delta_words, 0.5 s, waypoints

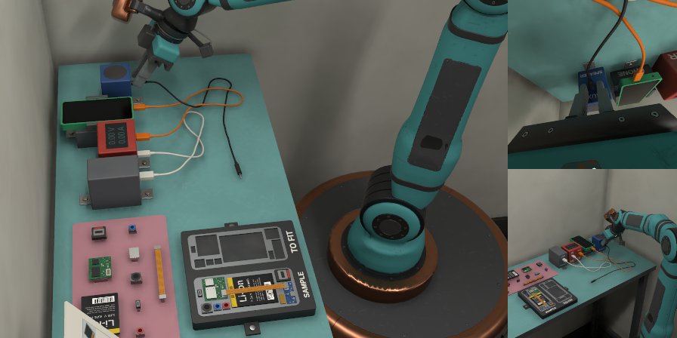R -195 922 1187, -52 85 -10, 18 0 -98, 17. Camera 1806, 3 70 71, 100 -5 0

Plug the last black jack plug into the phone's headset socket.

R right 43 up 34 near 31 ccw 17
